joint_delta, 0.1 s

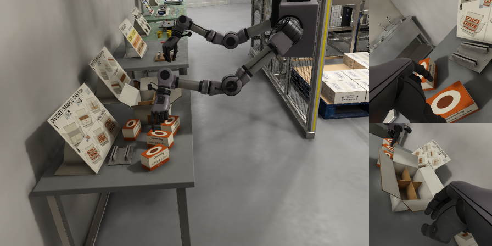R joints 63 -8 56 31 -91 -46, 708 -75 237, 4 11 -99, 48 87 12, 18, tips 15 30 124, 22 63 126, 5 63 125, -11 40 66, -27 38 59. L joints 43 17 58 -23 -93 74, 591 536 116, -1 0 -100, -2 -100 0, 51, tips 15 -1 125, 25 -91 126, 5 -44 75, -11 -40 66, -27 -38 59. Torso joints 415. Base. Camera 77 1800 814, 26 -85 -46, -96 -26 -7

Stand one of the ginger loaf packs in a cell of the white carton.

R500500499500500500501t500500500i500500500m500501500r500500500l500500500 L493493459496538528499t500500500i500500500m500500500r500500500l500500500 B500500500
